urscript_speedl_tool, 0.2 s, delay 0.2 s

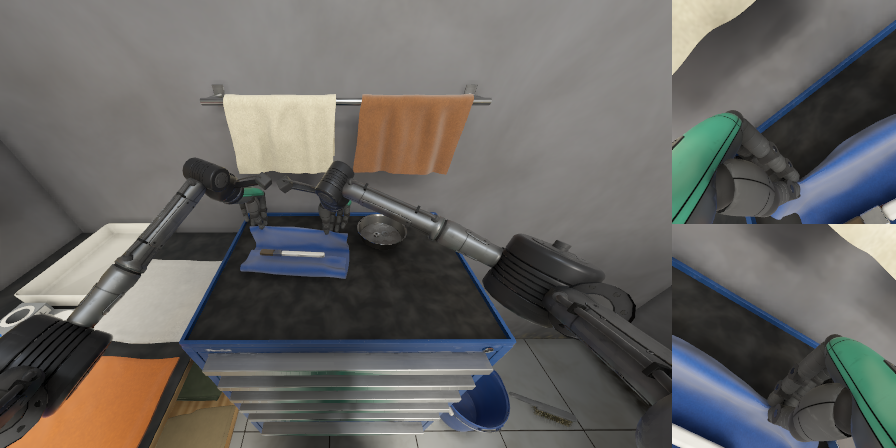R -25 387 485, -9 100 1, 8 0 100, 0, tips 15 40 125, 21 52 126, 4 51 125, -12 47 122, -28 49 109. L -207 381 499, 8 100 -1, -10 0 -100, 0, tips 15 -40 125, 20 -52 126, 4 -52 126, -13 -47 122, -28 -49 109. Base. Head 0 36. Camera 580, 0 61 79, 100 0 0

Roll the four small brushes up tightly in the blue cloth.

speedl(in_tool([-0.002, -0.049, -0.015, 0.00, 0.00, 0.00]), a=5) # right
rq_move(255) # right
set_thumb([0.000, 0.000, 0.000]) # right
set_index([0.000, 0.000, 0.000]) # right
set_middle([0.000, 0.000, 0.000]) # right
set_ring([0.000, 0.000, 0.000]) # right
set_little([0.000, 0.000, 0.000]) # right
speedl(in_tool([-0.002, 0.055, -0.011, 0.00, 0.00, 0.00]), a=5) # left
rq_move(255) # left
set_thumb([0.000, 0.000, 0.000]) # left
set_index([0.000, 0.000, 0.000]) # left
set_middle([0.000, 0.000, 0.000]) # left
set_ring([0.000, 0.000, 0.000]) # left
set_little([0.000, 0.000, 0.000]) # left
set_base([0.000, 0.000, 0.00])
set_head([0.00, 0.00])
